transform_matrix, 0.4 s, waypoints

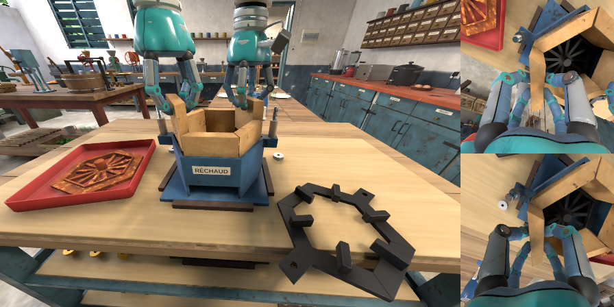R 520 8 186, 0 -1 -100, 23 97 -1, 25, tips 0 -20 121, 18 0 121, 0 19 121, -19 0 121. L 434 133 199, 0 0 -100, 98 -20 -1, 25, tips 0 19 121, 19 0 121, 0 -19 121, -19 0 121. Base. Head 6 32. Camera 166 9 272, 85 8 -53, 10 -100 0
right matrix: -0.973 0.229 -0.001 0.520 0.229 0.973 -0.006 0.008 0.000 -0.006 -1.000 0.186; gripper: 0.025; thumb: 0.000 -0.020 0.121; index: 0.018 0.000 0.121; middle: 0.000 0.019 0.121; ring: -0.019 0.000 0.121
left matrix: 0.202 0.979 -0.004 0.434 0.979 -0.202 0.005 0.133 0.004 -0.005 -1.000 0.199; gripper: 0.025; thumb: 0.000 0.019 0.121; index: 0.019 0.000 0.121; middle: 0.000 -0.019 0.121; ring: -0.019 0.000 0.121
base: 0.000 0.000 0.000
head: 0.100 0.551

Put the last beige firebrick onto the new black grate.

right matrix: -0.973 0.229 -0.001 0.521 0.229 0.973 -0.006 0.006 0.000 -0.006 -1.000 0.154; gripper: 0.011; thumb: 0.000 -0.005 0.113; index: -0.008 0.002 0.105; middle: -0.001 -0.007 0.104; ring: 0.009 0.002 0.103
left matrix: 0.202 0.979 -0.004 0.433 0.979 -0.202 0.005 0.134 0.004 -0.004 -1.000 0.167; gripper: 0.010; thumb: 0.000 0.003 0.113; index: -0.008 -0.002 0.103; middle: -0.001 0.009 0.102; ring: 0.009 -0.002 0.102
